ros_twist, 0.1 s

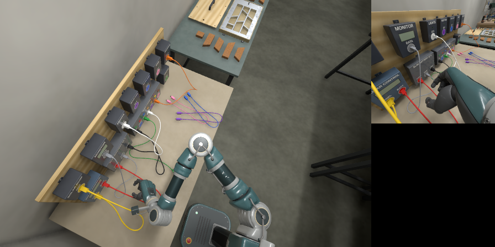R 564 -107 248, 61 18 -77, 29 -96 0, 16, tips 15 25 124, 15 68 125, 7 44 75, -10 40 66, -21 39 60. Base. Camera 391 -96 1211, 5 -40 -91, -94 -32 9

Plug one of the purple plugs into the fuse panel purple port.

twist: {linear: {x: -0.116, y: -0.167, z: 0.050}, angular: {x: -0.02, y: 0.06, z: 0.65}}
gripper: {position: 0.016}
thumb: {thumb_x: 0.000, thumb_y: 0.000, thumb_z: 0.000}
index: {index_x: 0.000, index_y: 0.000, index_z: 0.000}
middle: {middle_x: 0.000, middle_y: 0.000, middle_z: 0.000}
ring: {ring_x: 0.000, ring_y: 0.000, ring_z: 0.000}
little: {little_x: 0.000, little_y: 0.000, little_z: 0.000}
cmd_vel: {linear: {x: 0.000, y: 0.000}, angular: {z: 0.00}}
